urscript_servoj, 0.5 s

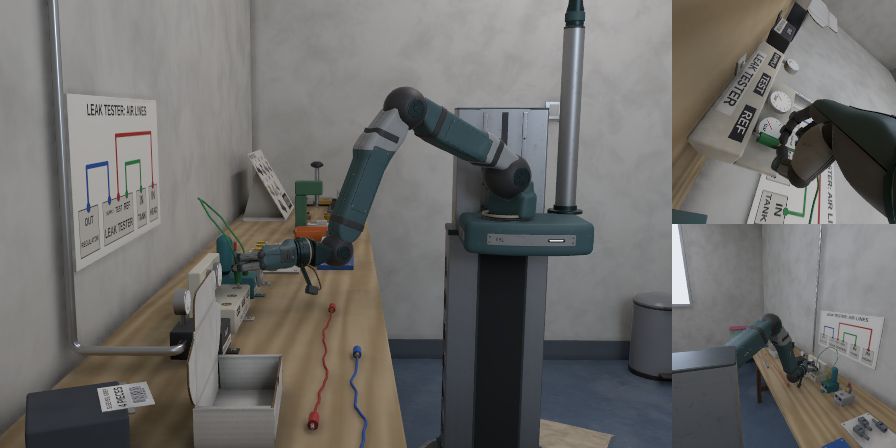R joints 60 55 102 -69 -74, 392 -623 101, -9 -98 -15, 96 -13 24, 0, tips 17 36 106, 22 51 108, 7 45 63. Torso joints 585. Base. Camera 1827 -282 414, -98 -8 -15, -8 100 0
servoj([1.0412, 0.9615, 1.7824, -1.2009, -1.2859])
rq_move(255)
set_thumb([0.017, 0.036, 0.106])
set_index([0.022, 0.051, 0.108])
set_middle([0.007, 0.045, 0.063])
set_torso([0.585])
set_base([0.000, 0.000, 0.0000])

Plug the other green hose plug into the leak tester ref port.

servoj([1.0397, 0.9722, 1.7742, -1.2022, -1.2869])
set_thumb([0.018, 0.045, 0.102])
set_index([0.021, 0.044, 0.103])
set_base([0.000, 0.000, -0.0002])
